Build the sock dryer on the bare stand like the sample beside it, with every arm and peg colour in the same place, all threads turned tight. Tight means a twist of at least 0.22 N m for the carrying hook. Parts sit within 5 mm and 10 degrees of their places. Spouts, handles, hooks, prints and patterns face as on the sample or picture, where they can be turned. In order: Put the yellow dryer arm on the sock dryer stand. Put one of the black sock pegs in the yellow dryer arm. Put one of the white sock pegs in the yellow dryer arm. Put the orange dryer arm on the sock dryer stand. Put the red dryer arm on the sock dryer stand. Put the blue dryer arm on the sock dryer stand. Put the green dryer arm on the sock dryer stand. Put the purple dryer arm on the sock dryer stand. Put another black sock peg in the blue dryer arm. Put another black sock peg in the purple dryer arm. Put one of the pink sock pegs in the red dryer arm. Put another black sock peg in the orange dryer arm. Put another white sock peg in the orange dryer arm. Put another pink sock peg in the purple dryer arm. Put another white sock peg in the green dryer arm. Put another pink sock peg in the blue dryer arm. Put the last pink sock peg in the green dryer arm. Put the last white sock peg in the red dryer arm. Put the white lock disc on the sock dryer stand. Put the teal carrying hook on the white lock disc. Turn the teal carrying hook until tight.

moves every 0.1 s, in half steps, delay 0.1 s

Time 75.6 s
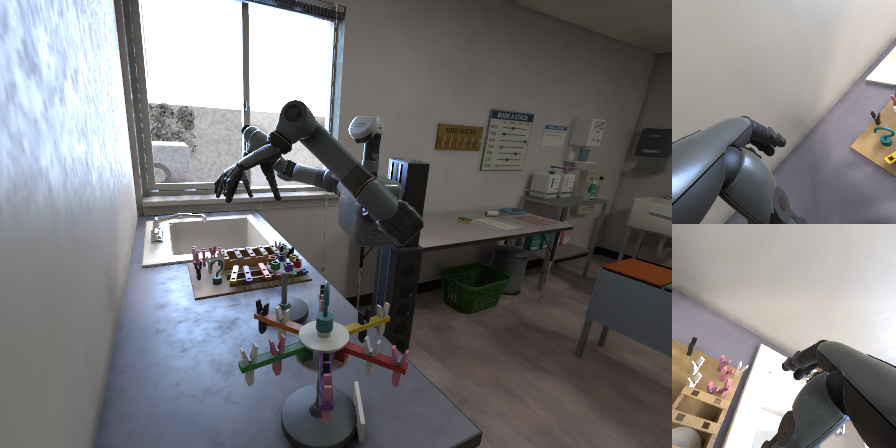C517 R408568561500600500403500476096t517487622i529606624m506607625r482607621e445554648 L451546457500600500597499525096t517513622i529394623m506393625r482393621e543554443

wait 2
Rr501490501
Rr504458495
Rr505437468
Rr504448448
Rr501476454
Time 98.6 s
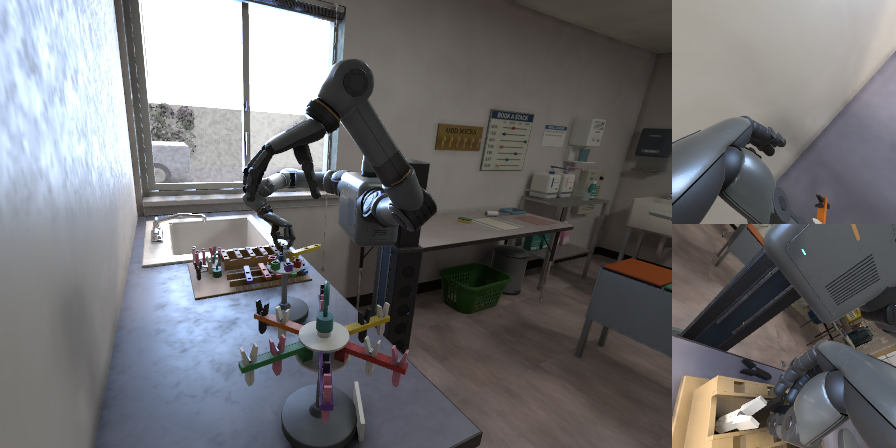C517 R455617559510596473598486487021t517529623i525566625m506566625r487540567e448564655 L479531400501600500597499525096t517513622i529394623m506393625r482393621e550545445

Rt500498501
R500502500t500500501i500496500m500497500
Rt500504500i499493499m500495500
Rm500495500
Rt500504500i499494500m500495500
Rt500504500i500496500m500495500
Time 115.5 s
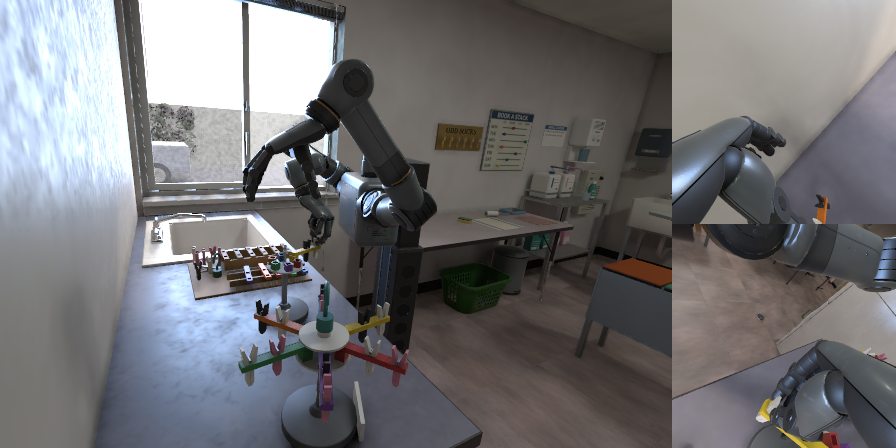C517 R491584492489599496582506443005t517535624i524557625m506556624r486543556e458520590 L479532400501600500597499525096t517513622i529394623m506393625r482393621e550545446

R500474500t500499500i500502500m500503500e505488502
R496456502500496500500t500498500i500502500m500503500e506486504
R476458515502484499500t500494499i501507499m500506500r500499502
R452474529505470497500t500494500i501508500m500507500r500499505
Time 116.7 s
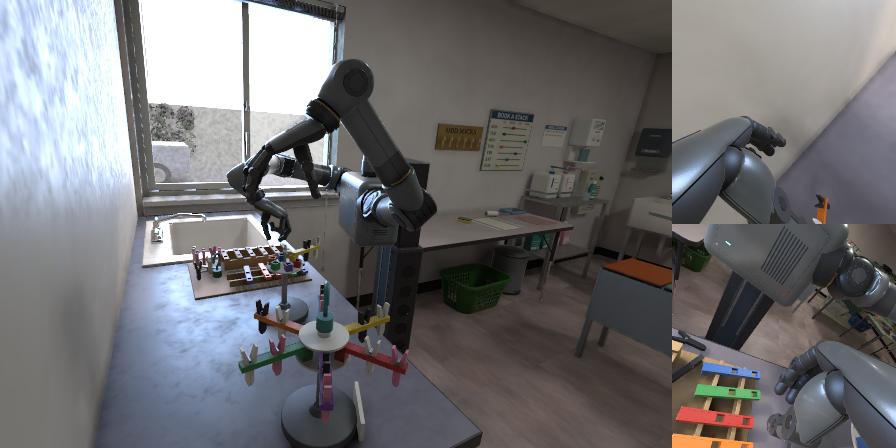C517 R452593514501600499599499512022t516528624i525566625m506566624r487540566e448541592 L479532400501600500597499525096t517513622i529394623m506393625r482393621e550545445

R460586523504460494500e508550462
R480578513504466495500
R491564505504476498500
R496548502502486499500
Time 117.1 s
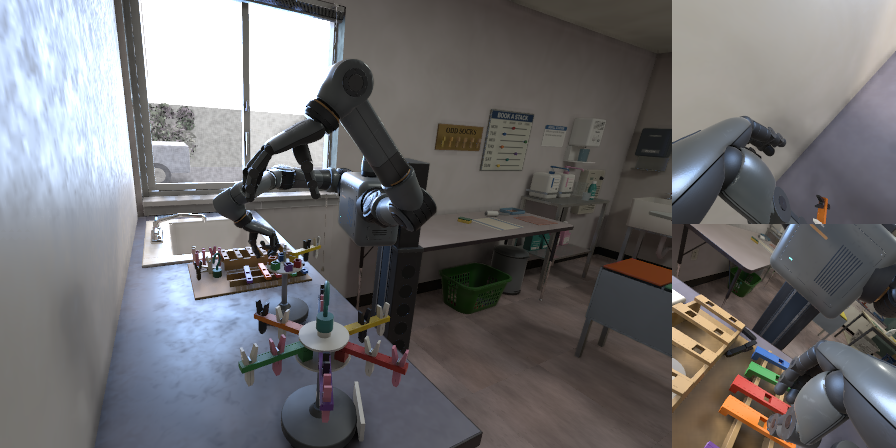C517 R444611519506600503592493539022t516528624i525566625m506566624r487540566e450553585 L479532400501600500597499525096t517513622i529394623m506393625r482393621e550545445

R498524501500494500500
hold
R501500502
hold
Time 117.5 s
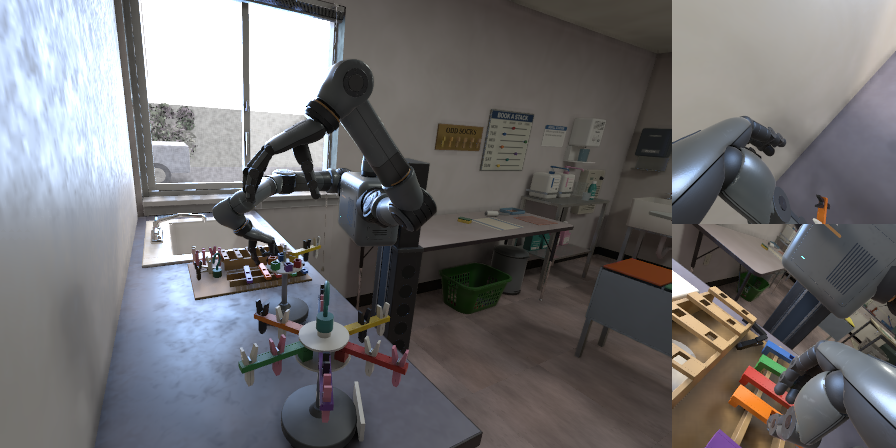C517 R444616519506600504590493543022t516528624i525566625m506566624r487540566e451557582 L479532400501600500597499525096t517513622i529394623m506393625r482393621e550545445

R500502500
R499510498
R500516500500498500500
R500520500
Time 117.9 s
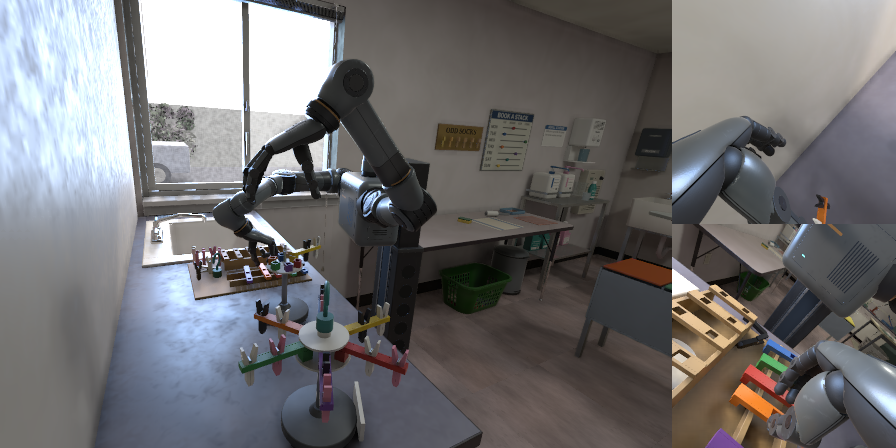C517 R444617519506600504590493543022t516528624i525566625m506566624r487540566e451557582 L479532400501600500597499525096t517513622i529394623m506393625r482393621e550545445

R500520500500500500500
R500516500
R500512500
R497506499
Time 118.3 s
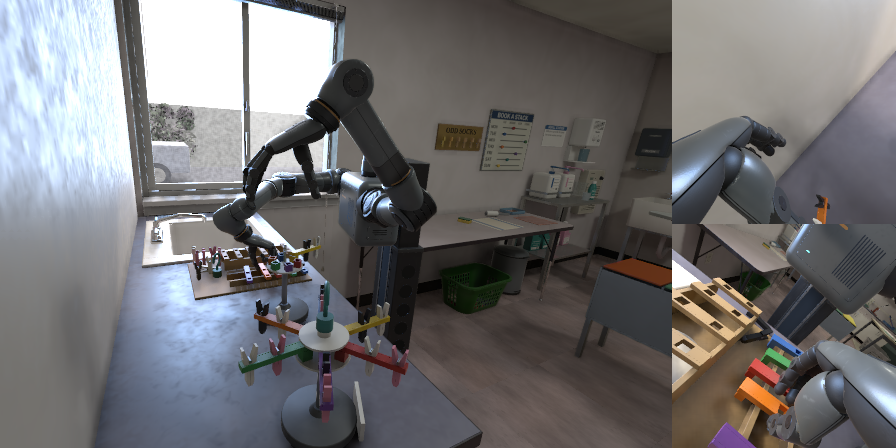C517 R443621519506600504590493543022t516528624i525566625m506566624r487540566e451560581 L479532400501600500597499525096t517513622i529394623m506393625r482393621e550545445

R495502498
R492500497
R491500496
R491500496
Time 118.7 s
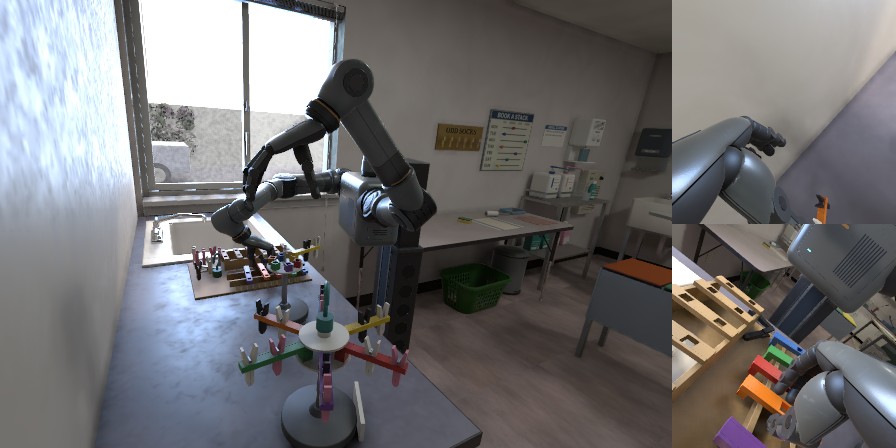C517 R442622518506600504590493543022t516528624i525566625m506566624r487540566e452560580 L479532400501600500597499525096t517513622i529394623m506393625r482393621e550545445

R494502496
hold
R498500501
hold
hold
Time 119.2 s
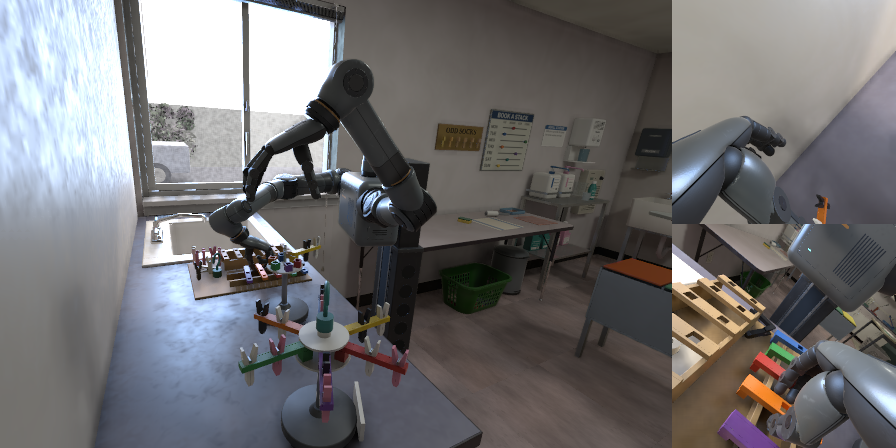C517 R441622517506600504590493543022t516528624i525566625m506566624r487540566e454561578 L479532400501600500597499525096t517513622i529394623m506393625r482393621e550545445

R500504500
R500506500500502500500
hold
hold
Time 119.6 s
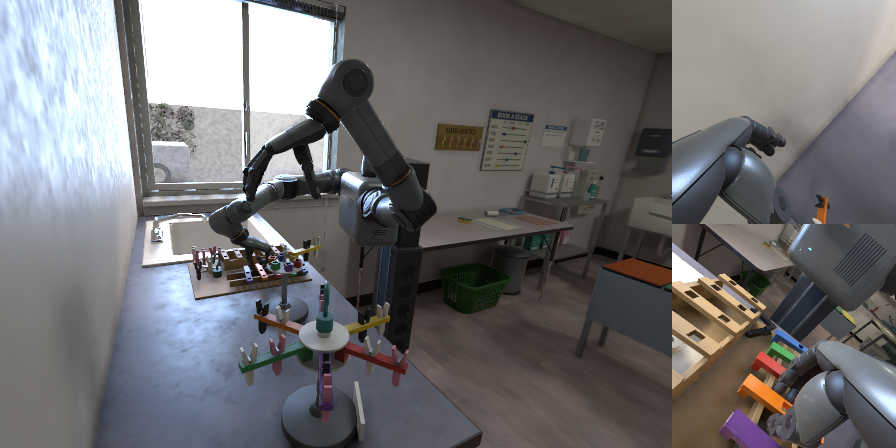C517 R441623517506600504590493543022t516528624i525566625m506566624r487540566e454561578 L479532400501600500597499525096t517513622i529394623m506393625r482393621e550545445

hold
Rt500505500i500495500m500495500
hold
Rt500505500i500495500m500495500
Rt500501500i500499500m500499500
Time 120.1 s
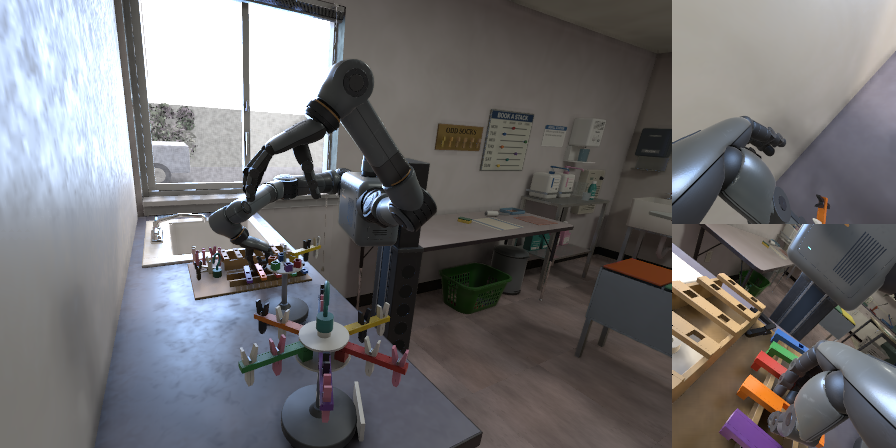C517 R441623517506600504590493543016t516531624i525563625m506563625r487540566e454561578 L479532400501600500597499525096t517513622i529394623m506393625r482393621e550545445

Rt501510497i500496498m500496498r500500499
Rt502520493i499491497m500492496r500500497
Rt503526489i499487495m500488494
Rt503525490r500500497
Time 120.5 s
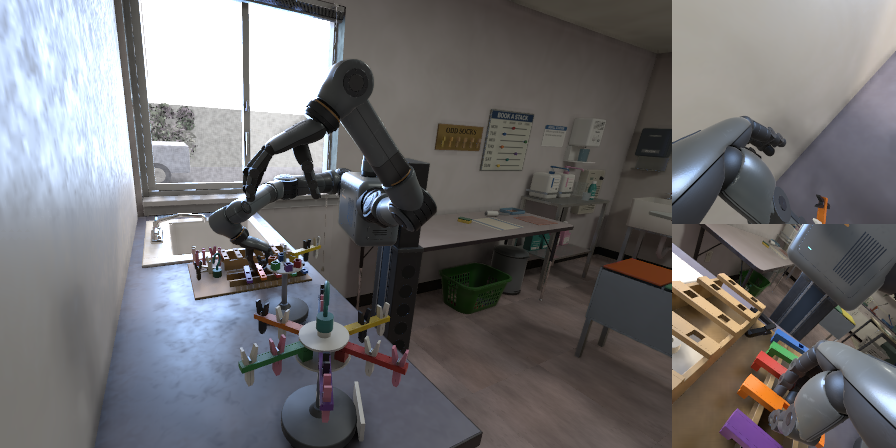C517 R441623517506600504590493543013t516533623i525562624m506562624r487540565e454561578 L479532400501600500597499525096t517513622i529394623m506393625r482393621e550545445

Rm500488495r500500497
Ri499487496r500500497
Rr500500497e498516505
hold
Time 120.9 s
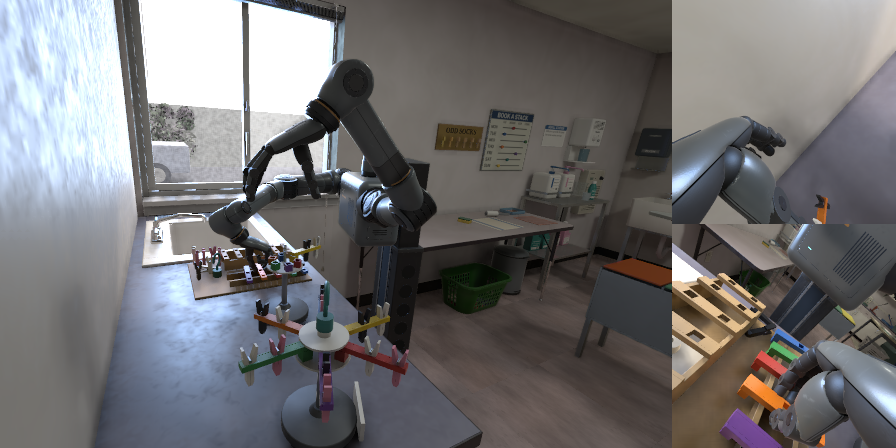C517 R441623517506600504590493543012t516533623i525562624m506562624r487540561e454561578 L479532400501600500597499525096t517513622i529394623m506393625r482393621e550545445

Rr500501497
R500488500
R502466499
R502448499500508500500r500501499
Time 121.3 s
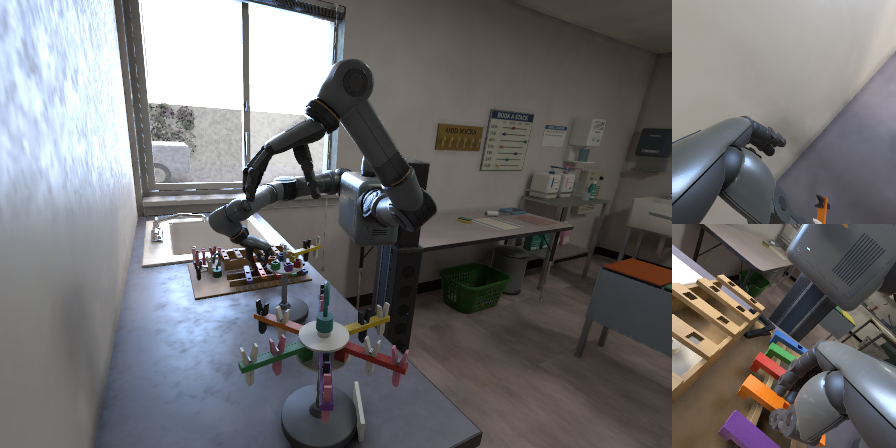C517 R441621517506600504590493543012t516533623i525562625m506562624r487541558e453563579 L479532400501600500597499525096t517513622i529394623m506393625r482393621e550545445

R501442497500522500500
R501442488500536500500e489470522
R505448475500548500500e490470521
R508456462500556500500e491474513
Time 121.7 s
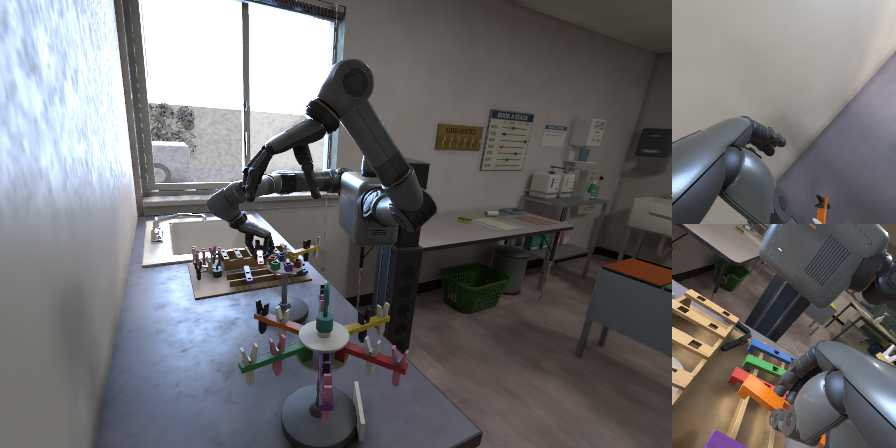C517 R441609515506600503597493523012t516533623i525562625m506562624r487542557e451557582 L479532400501600500597499525096t517513622i529394623m506393625r482393621e550545445

R508460453498558501500
R509464451498558501500
R510464450498558501500
R510464450498558501500
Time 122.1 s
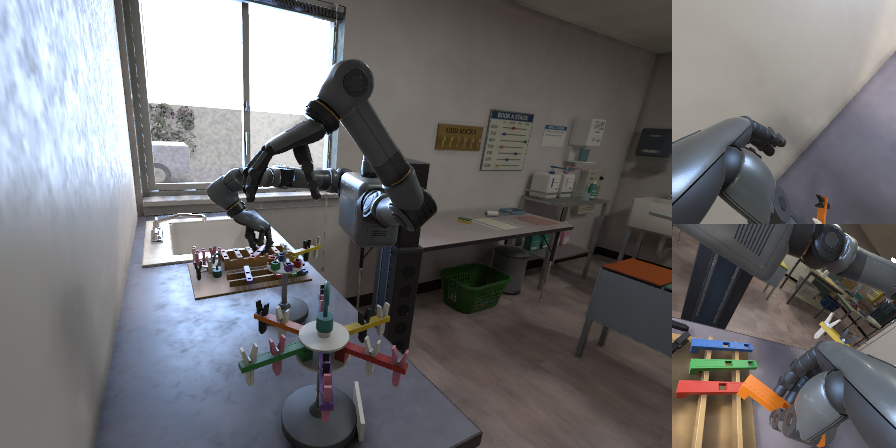C517 R443600505506600500598494479012t516533623i525562625m506562624r487542557e449552586 L479532399501600500597499525096t517513622i529394623m506393625r482393621e551545446

R509464448498558501500
R509464448498558501500
R510464450498558501500
R510466450498558501500
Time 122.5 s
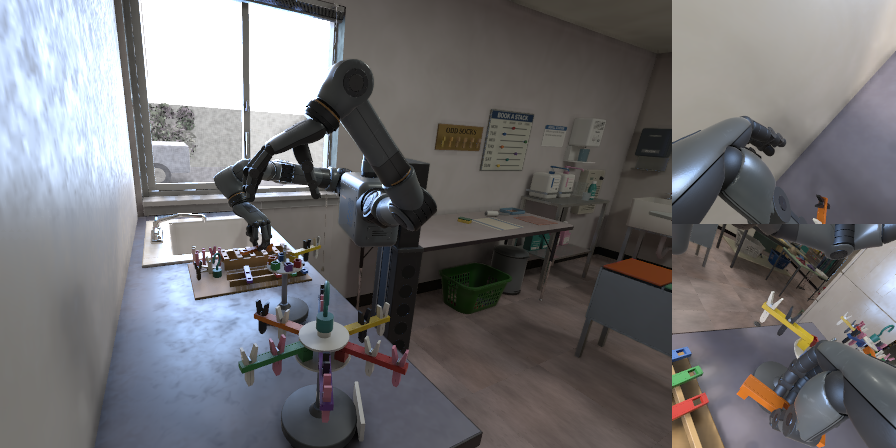C517 R445592493504600497579495439012t516533623i525562625m506562624r487542557e448548589 L479532400501600500597499525096t517513622i529394623m506393625r482393621e551545446

R509466451499558503500e506454508
R509464448499560503500e514444502
R511464447496560502500e521438496
R510466450496558502500
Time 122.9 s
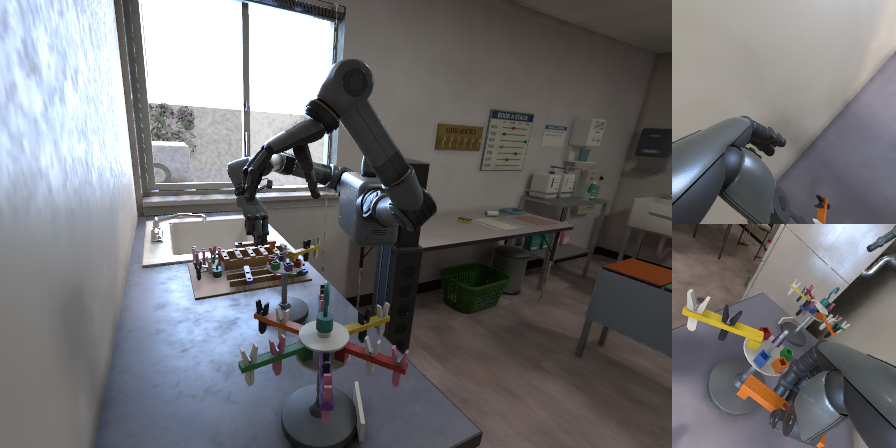C517 R447584482502600496545496411012t516533623i525562625m506562624r487542557e450538590 L479532400501600500597499525096t517513622i529394623m506393625r482393621e550545445

R509466453497554504500
R509476455499550503500
R508490462499544503500
R506504472499534503500e542460476
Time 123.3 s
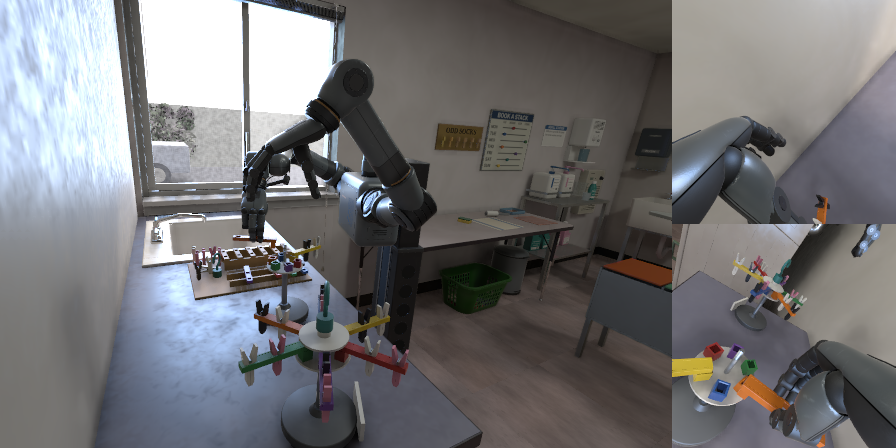C517 R449578471499600495506495400012t516533623i525562625m506562624r487542557e457525586 L479531400501600500597499525096t517513622i529394623m506393625r482393621e550545445

R502518486498526501500
R500522496498518501500
hold
R498502501
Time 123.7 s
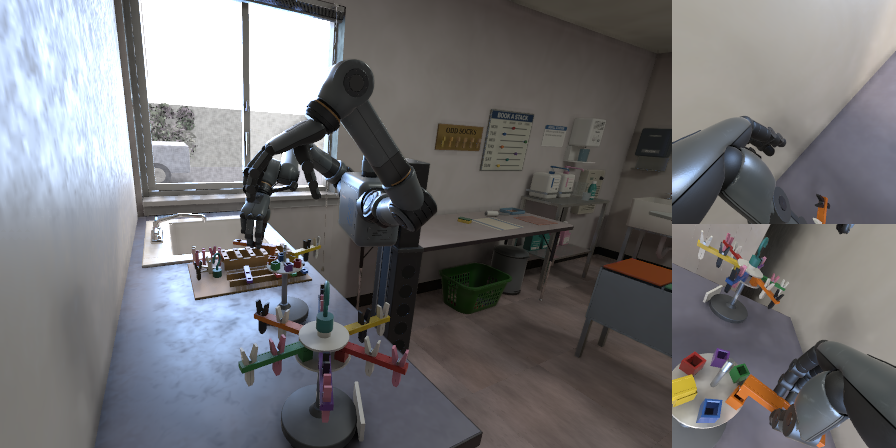C517 R450581468497600495489494401012t516533623i525562625m506562624r487542557e464519583 L479532399501600500597499525096t517513622i529394623m506393625r482393621e551545445

hold
hold
R500500500494498501500
R500500500491496500500
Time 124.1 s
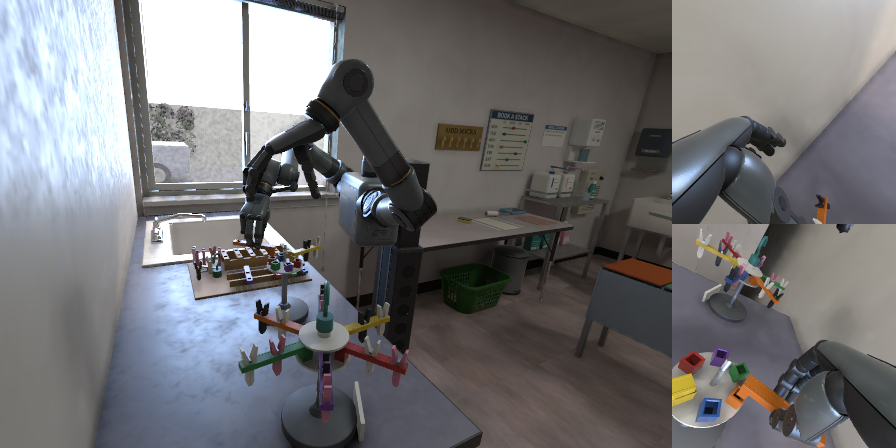C517 R450581468497600494489493401012t516533623i525562625m506562624r487542557e464519582 L479532399501600500597499525096t517513622i529394623m506393625r482393621e550545445

R500500500
R500500500497500499500
hold
R500500500
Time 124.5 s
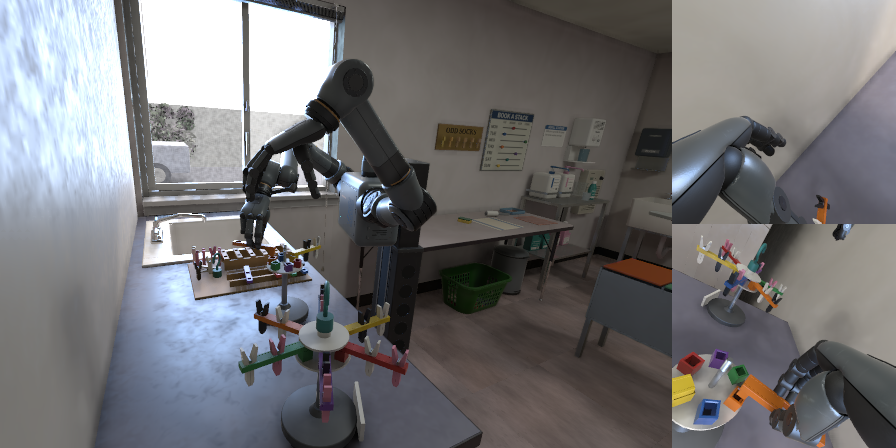C517 R450581468497599490490489401012t516533623i525562625m506562624r487542557e463519584 L479532400501600500597499525096t517513622i529394623m506393625r482393621e550545445

hold
R498502501
R498506501
R500508500498498501500
R500510500
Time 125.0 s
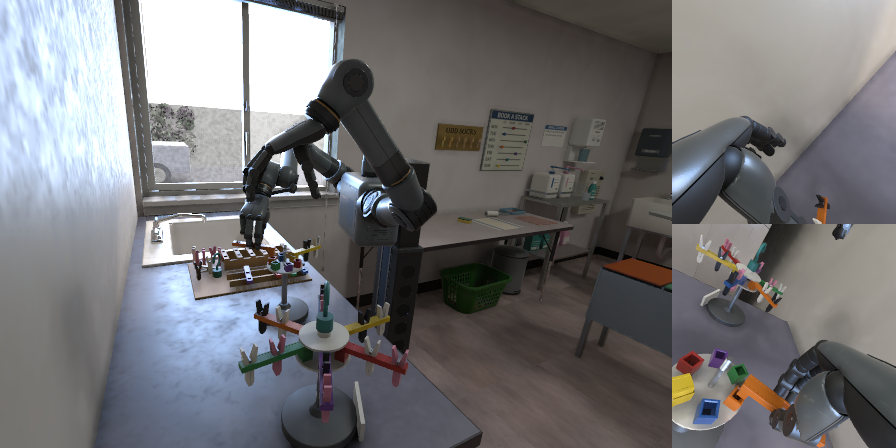C517 R449581468497599490490489401012t516533623i525562625m506562624r487542557e463519584 L479532400501600500597499525096t517513622i529394623m506393625r482393621e550545445

R501510502t504523491i499486495r500501499
R501514502501500497500
R500516500
R500518500499500498500
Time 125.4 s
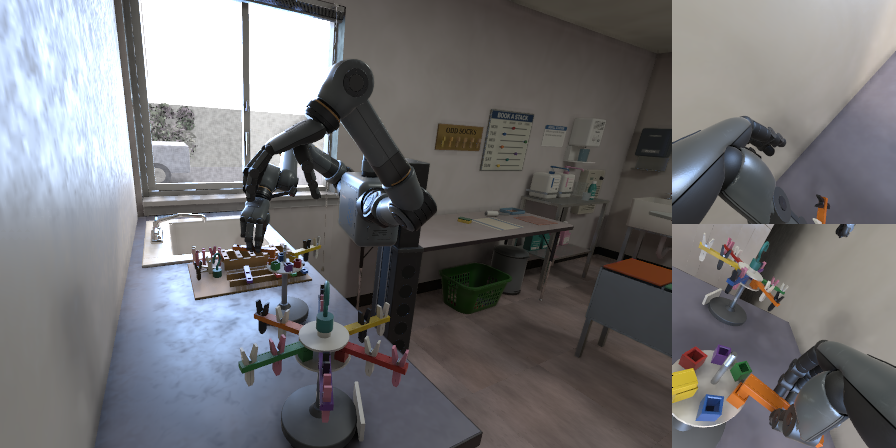C517 R450584468498599489491489401012t516533623i525562624m506562624r486543556e462520584 L479531400501600500597499525096t517513622i529394623m506393625r482393621e550545445

R500514500499500498500
R500510500
hold
R500502500
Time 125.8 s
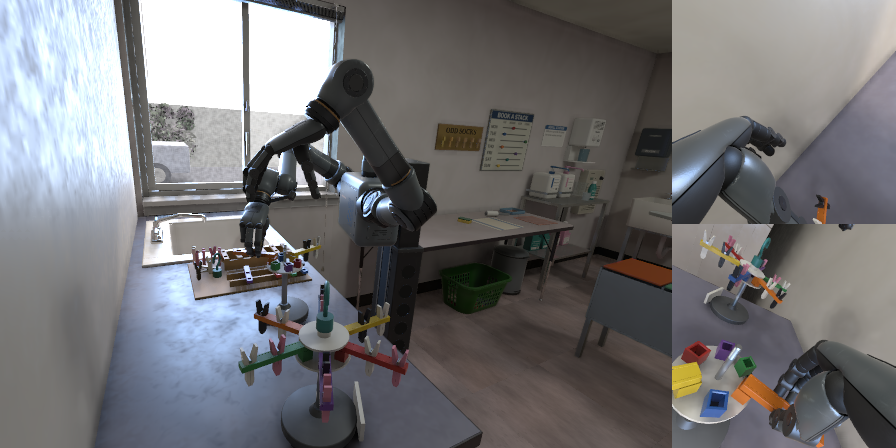C517 R450587468499599489491489401012t516533623i525562624m506562624r486543556e462521583 L479532400501600500597499525096t517513622i529394623m506393625r482393621e550545445

hold
hold
R500500500499500498500e493506504
Re476526510
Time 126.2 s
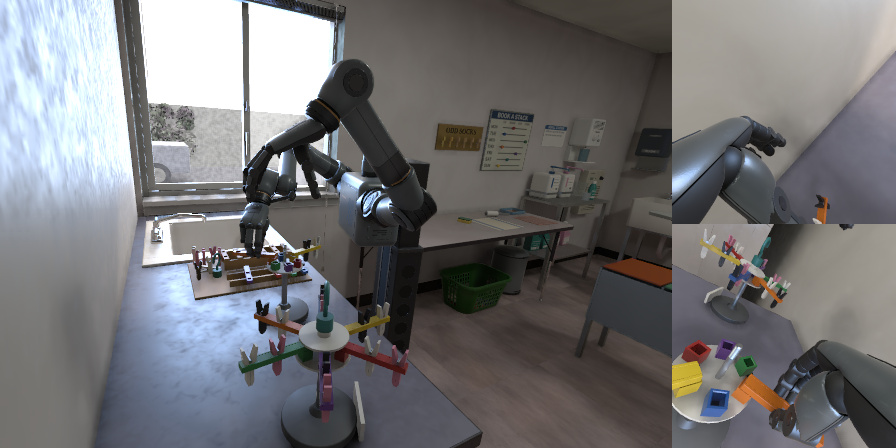C517 R450587468499599489491489401012t516533623i525562624m506562624r486543556e462521583 L479532400501600500597499525096t517513622i529394623m506393625r482393621e550545445

Re464546514
R500500500e463558515
Re465564511
R500498500e470568507
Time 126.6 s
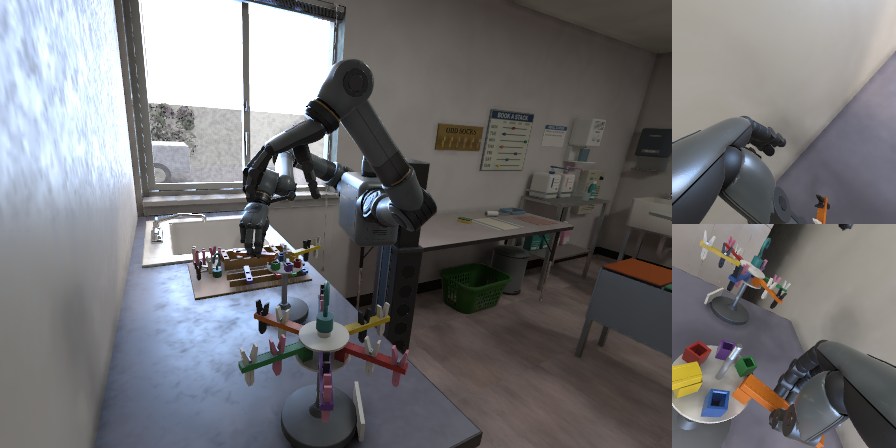C517 R450588468500599489491489401012t516533623i525562624m506562624r486543556e455530586 L479532400501600500597499525096t517513622i529394623m506393625r482393621e550545445

Re475572504
Rt502516495i499491497m500492497e483562502
Rt501504499i500498499m500498499e493534499
Rt500499500i500501500m500501500
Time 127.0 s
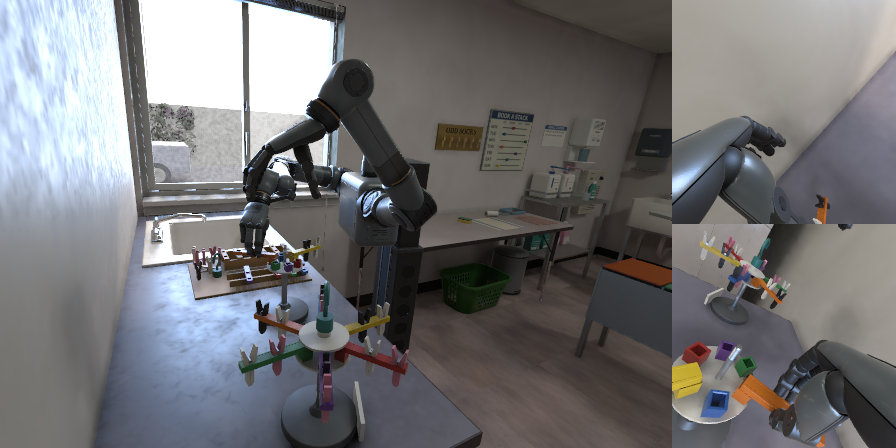C517 R450588468500599489491489401012t516533623i525562624m506562624r486543556e450545587 L479531400501600500597499525096t517513622i529394623m506393625r482393621e551545445

Rt500499500i500502500m500502500
R500498500t500499500i500502500m500502500
R500498500t500498500i500502500m500502500
R501490502500502500500t500495500i500504500m500504500r500499503
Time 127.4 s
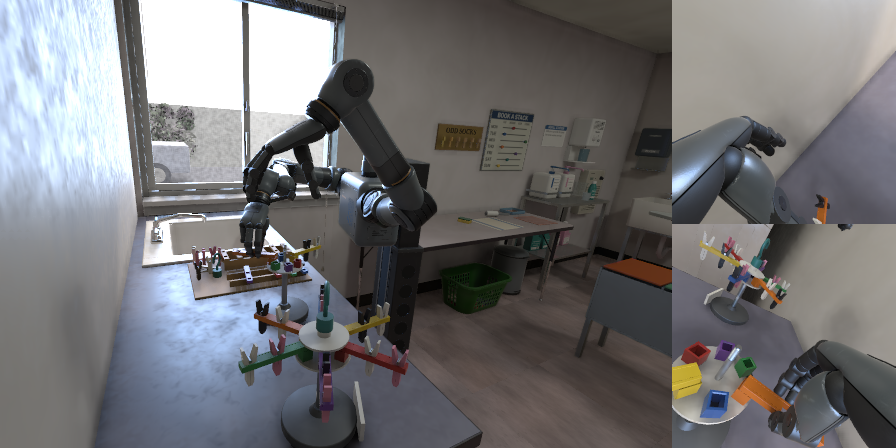C517 R450588468500599489491489401017t516531623i525564625m506564625r486543556e449546587 L479532400501600500597499525096t517513622i529394623m506393625r482393621e551545446

R502468504500506500500r500498506
R501460515500512500500r500497507
R503484546500524500500t501499500r500499506
R504516579500538500500r500500504
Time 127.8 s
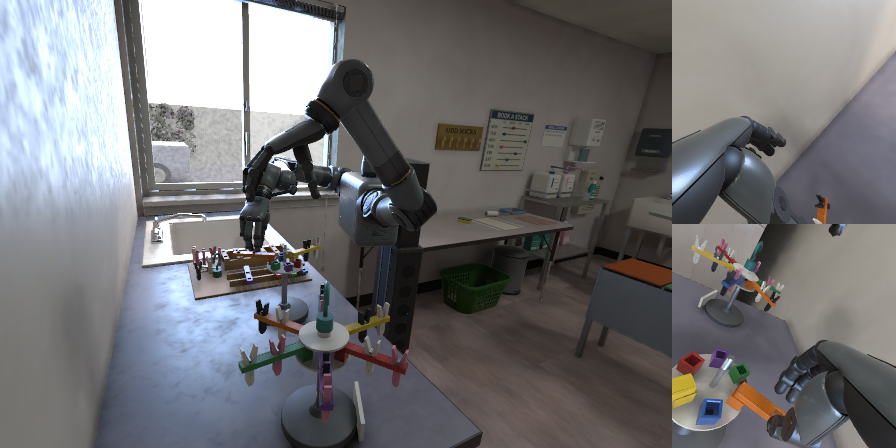C517 R450582469499599489486489402025t516526624i525568625m506568625r487541562e449543588 L479532399501600500597499525096t517513622i529394623m506393625r482393621e551545446

R505542598502548499500r500500503
R507556606503552496500
R506562609503552496500
R506566609504554498500
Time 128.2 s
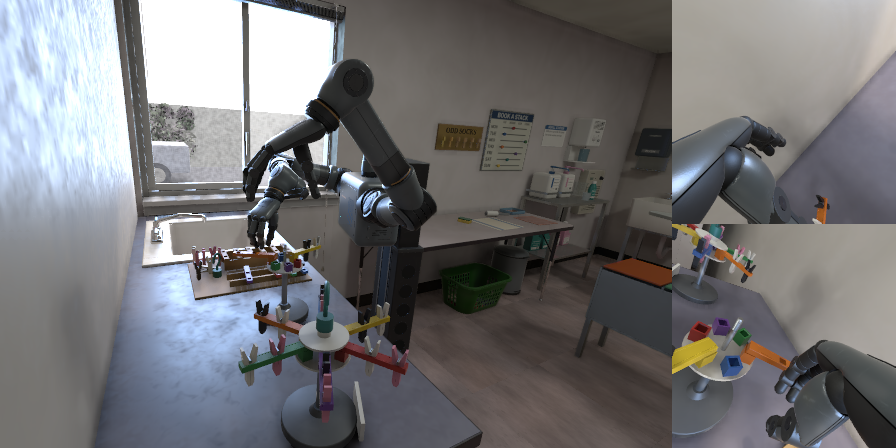C517 R451590489496599490454489412026t517526623i525568625m506568625r487540566e444542604 L479531400501600500597499525096t517513622i529394623m506393625r482393621e551545446

R504566608504554498500e491514549
R503564602505550497500
R501560585505544497500
R500558561504536500500
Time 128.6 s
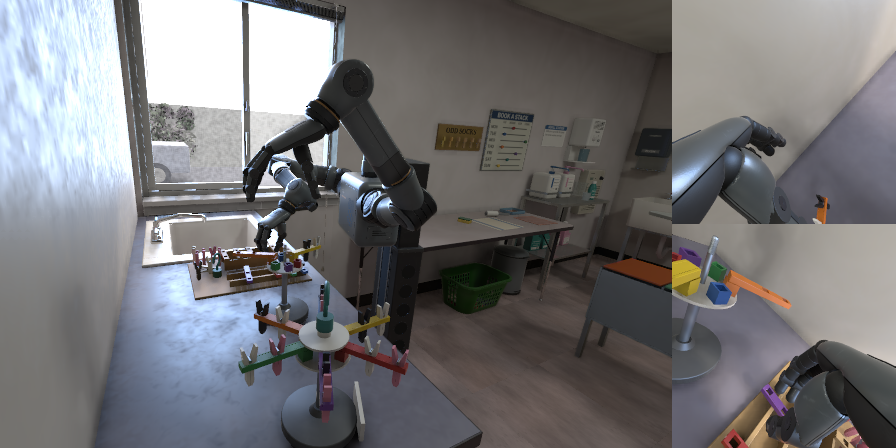C517 R452603513494600493423491437026t517526623i525568625m506568625r487540566e441546616 L479532400501600500597499525096t517513622i529394623m506393625r482393621e551545446

R500552531504524500500e496534493
R501542511504514500500e497532486
R499524503502508499500
hold
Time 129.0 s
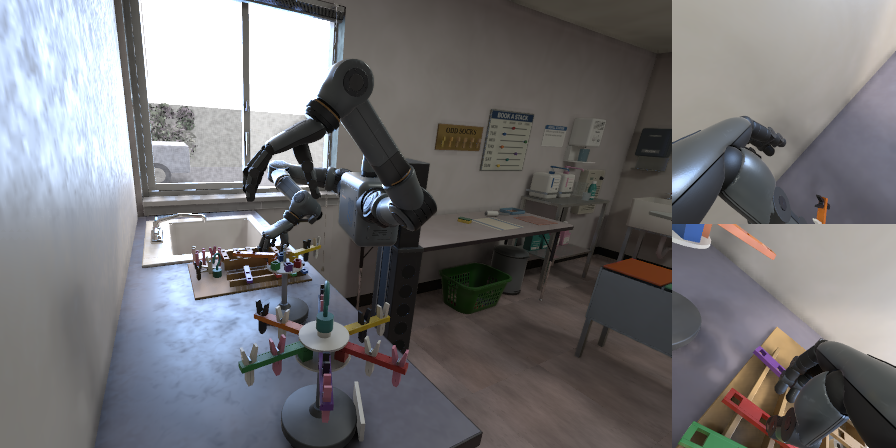C517 R452614521493600497412493453026t517526623i525568625m506568625r487540566e440553617 L479531400501600500597499525096t517513622i529394623m506393625r482393621e551545446

hold
R502510504503498501500
R502522504
R501530502
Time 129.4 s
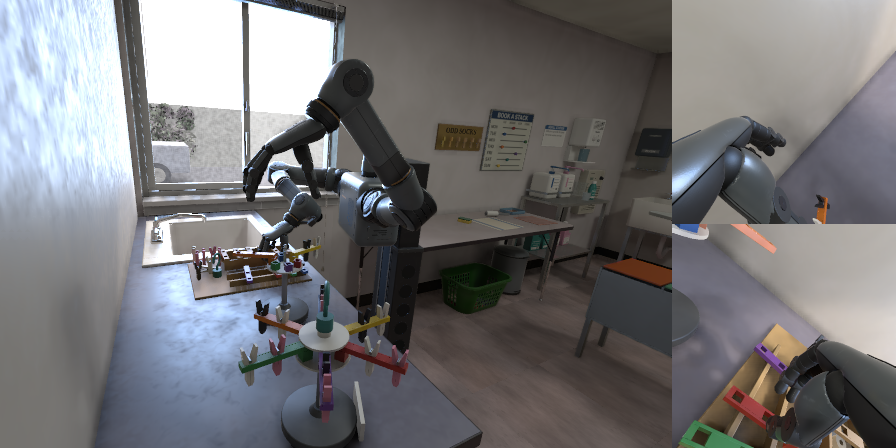C517 R452616522494600497412493454026t517526623i525568625m506568625r487540566e440554616 L479531400501600500597499525096t517513622i529394623m506393625r482393621e551545446

R500530500
R501528502
R501520502
R500510500
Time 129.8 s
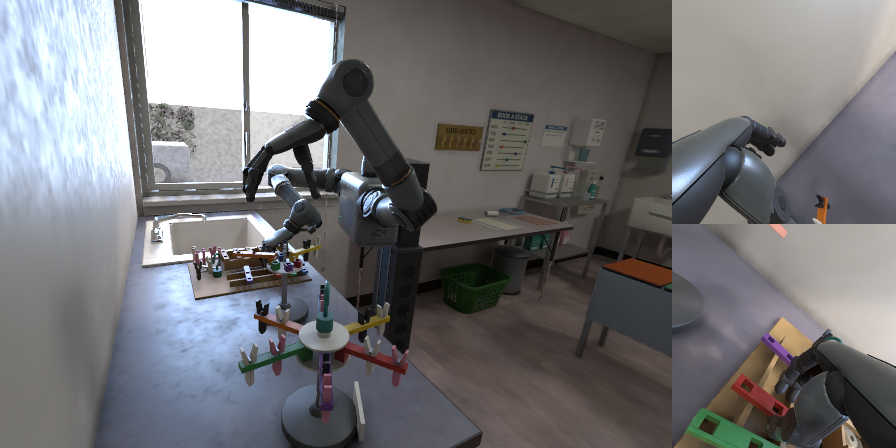C517 R452623522494600498412493454026t517526623i525568625m506568625r487540566e440557616 L479532400501600500597499525096t517513622i529394623m506393625r482393621e551545446

hold
hold
hold
Rt500505500i500495500m500495500
hold
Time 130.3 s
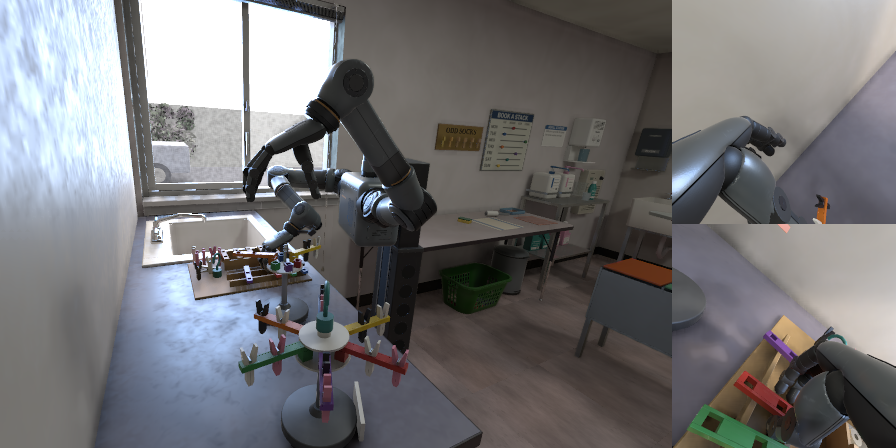C517 R452624522494600498412493454025t517526624i525568625m506568625r487540566e440558616 L479532400501600500597499525096t517513622i529394623m506393625r482393621e551545446

Ri500495500m500495500
Rt500504500i500495500m500495500
Rt500502500i500495500m500495500
Rt500501500i500499500m500499500
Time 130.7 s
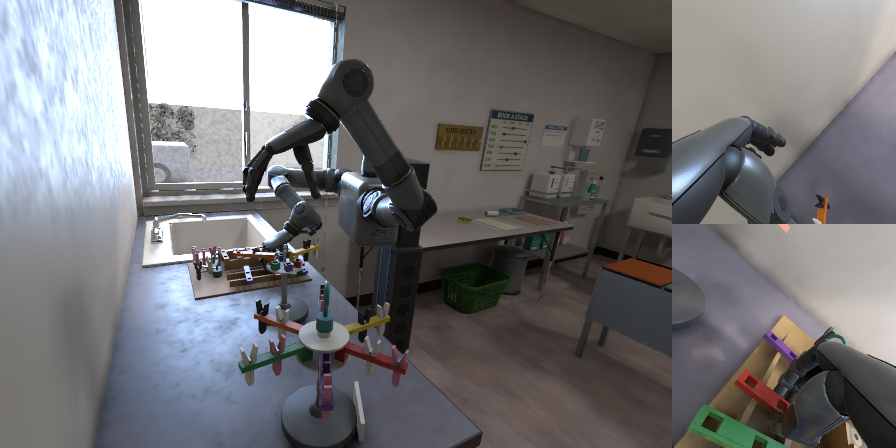C517 R452624522494600498412493454015t517530624i525562625m506562625r487540566e440558616 L479532400501600500597499525096t517513622i529394623m506393625r482393621e551545446

Rt501510497i500496499m500496498r500500499
Rt502521493i499492497m500492496r500500497
Rt503526490i499488495m500488494
Rr500500497
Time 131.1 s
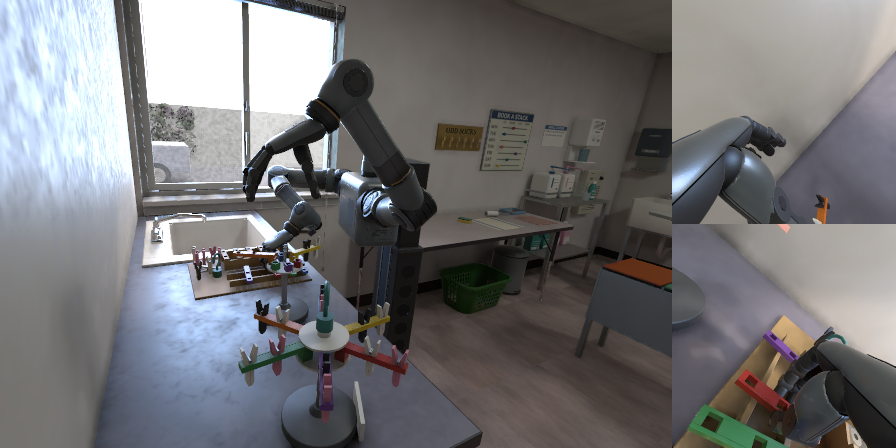C517 R452624522494600498412493454013t517532623i525562625m506561625r487540564e440558616 L479532400501600500597499525096t517513622i529394623m506393625r482393621e551545446

Rt503525490i499486495m500487494r500500497
R500498500t503525491
R500484500r500500497
R501464502
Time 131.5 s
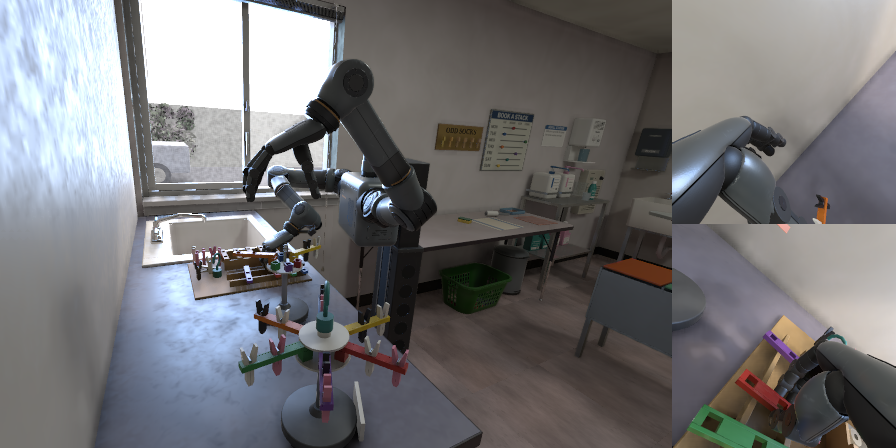C517 R452623522494600498412493454012t517532623i525561624m506561624r487540561e440558616 L479532400501600500597499525096t517513622i529394623m506393625r482393621e551545446

R502442499501494502500r500501497e503462505
R504422494503486501500e502454513
R513408482502478499500e505452509
R524402468499472498500t503525490r500501499e508450498
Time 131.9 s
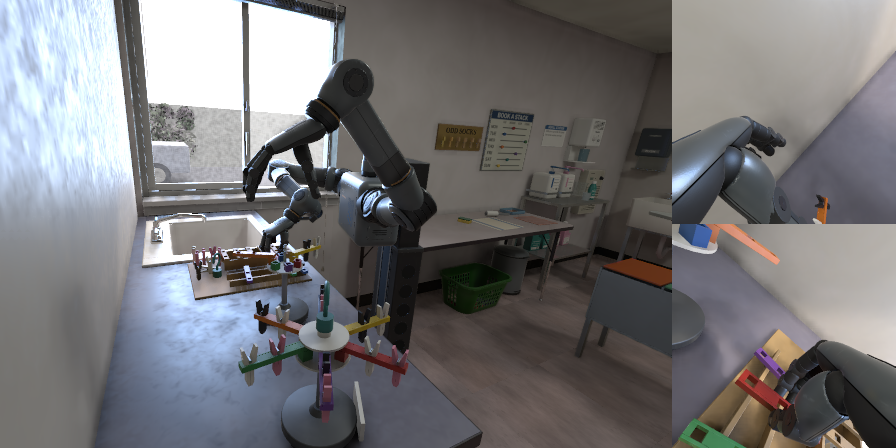C517 R453609521493600498415493447012t517532623i525561625m506561624r487541558e440551617 L479531400501600500597499525096t517513622i529394623m506393625r482393621e551545445

R531400455500468500500e509452487
R534402447500466500500e511458474
R540410437499466498500r500501499e513460464
R547418429499466498500
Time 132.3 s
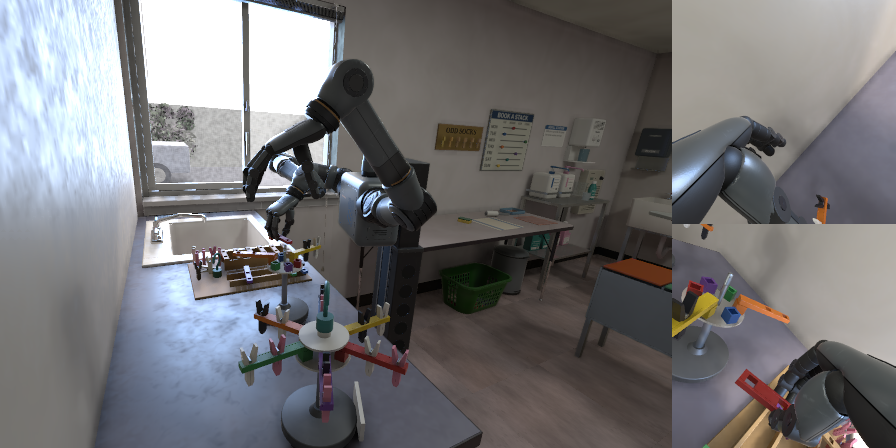C517 R460588510495600496431494428012t517532623i525561625m506561624r487542557e442541615 L479532400501600500597499525096t517513622i529394623m506393625r482393621e551545445

R554434421499466498500
R558452412499466498500
R560470406497466499500
R563488403497464499500
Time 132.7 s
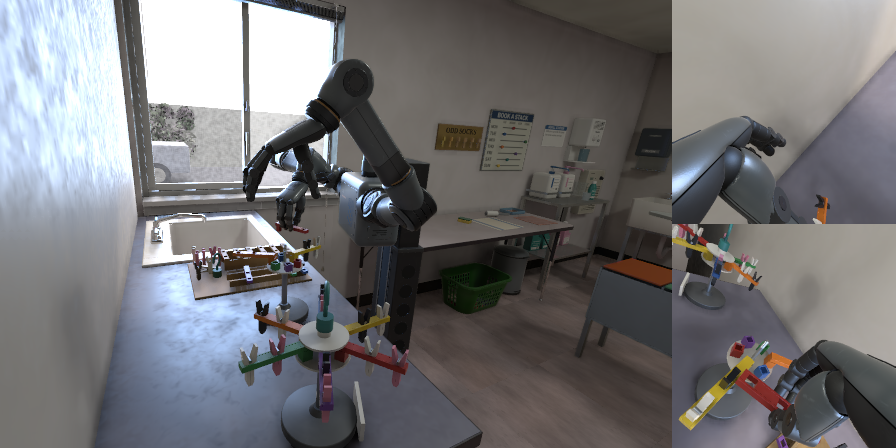C517 R472574492497600496452495413012t517532623i525561625m506561624r486543556e446535601 L479531400501600500597499525096t517513622i529394623m506393625r482393621e551545446

R564500405497466499500e537502418
R561506408497468499500
R553512419497472499500
R546518432497476499500
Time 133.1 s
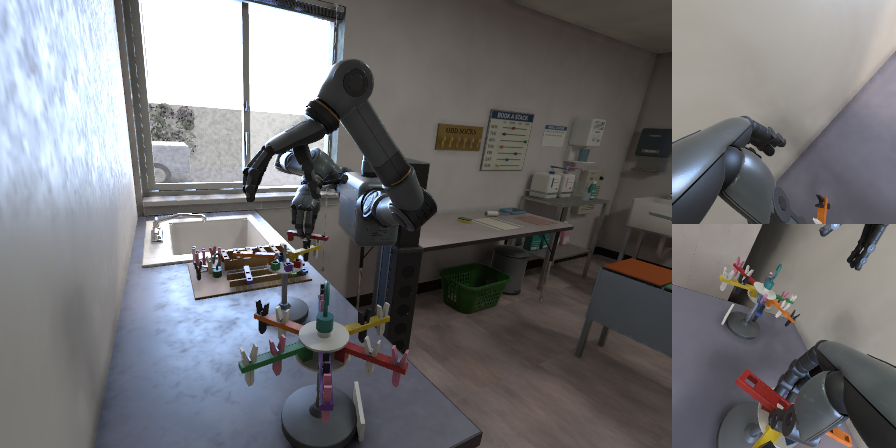C517 R486574471499600495476495403012t517532623i525561625m506561624r486543556e455536583 L479532399501600500597499525096t517513622i529394623m506393625r482393621e551545446

R532526452497480499500
R512534476498486501500
R503530492498492501500
R500516500
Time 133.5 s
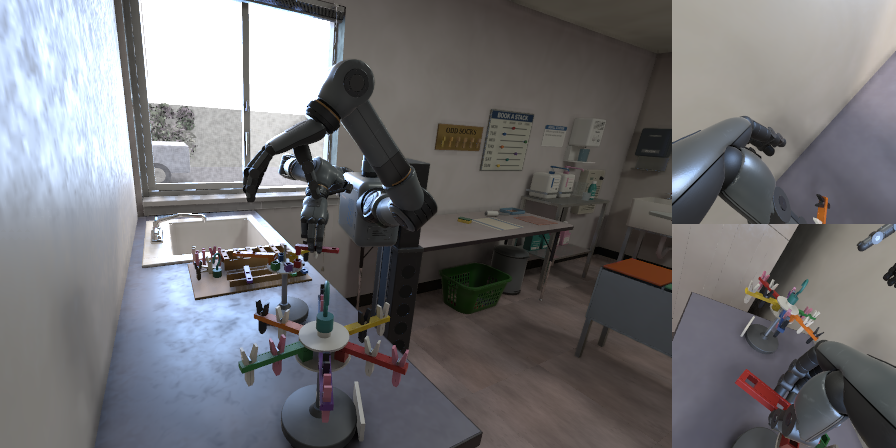C517 R491580462500600494489494401012t517532623i525561625m506561624r486543556e460540573 L479532399501600500597499525096t517513622i529394623m506393625r482393621e551545446

R499504503
hold
hold
R499504503499498498500
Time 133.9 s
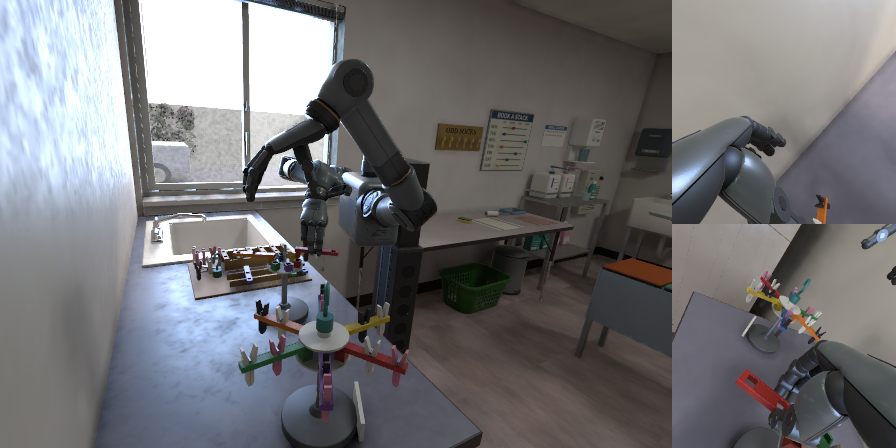C517 R491581462500600493489493401012t517532623i525561625m506561624r486543556e460542573 L479532400501600500597499525096t517513622i529394623m506393625r482393621e551545446

R497508504498496496500
R499508503
R501508502
R500512500
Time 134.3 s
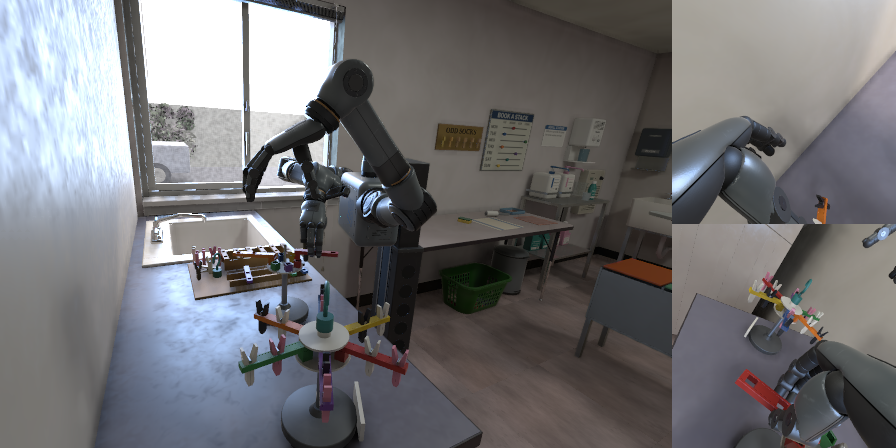C517 R491583462502600493491493401012t517532623i525561625m506561624r486543556e459543574 L479532400501600500597499525096t517513622i529394623m506393625r482393621e551545446

R500514500
R500516500501500502500
R501516502502500504500
R501514502
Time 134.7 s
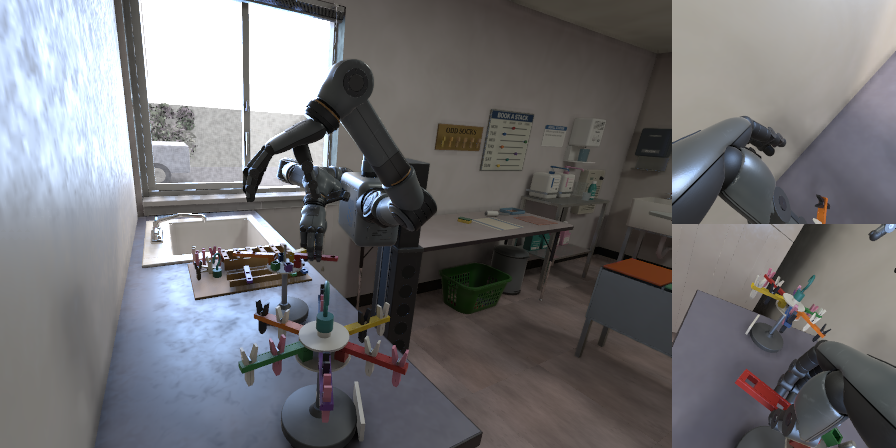C517 R491586462501600493491493401012t517532623i525561625m506561624r486543556e459544574 L479532400501600500597499525096t517513622i529394623m506393625r482393621e551545446

R501510502
R500506500
hold
hold
